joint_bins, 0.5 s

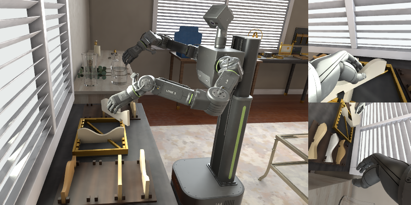R joints 103 49 -87 114 62 -68 8, 566 -154 1031, 45 -35 -82, 63 78 1, 26, tips 13 20 105, 18 59 106, 4 58 105, -10 59 103, -23 61 92. L joints 59 53 -50 85 59 -52 67, 672 296 923, 30 -54 -79, -88 -47 -1, 7, tips 13 -28 104, 17 -48 105, 4 -47 106, -10 -46 102, -23 -44 92. Torso joints 617. Base. Camera 695 1287 1331, -19 -91 -36, -98 19 6

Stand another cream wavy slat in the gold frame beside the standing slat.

128 130 128 129 128 129 127 82 128 128 128 128 128 128 128 128 128 128 128 128 128 128 128 128 128 128 129 127 127 129 0 127 128 128 128 128 128 128 129 127 128 128 128 129 129 128 128 128 128 128
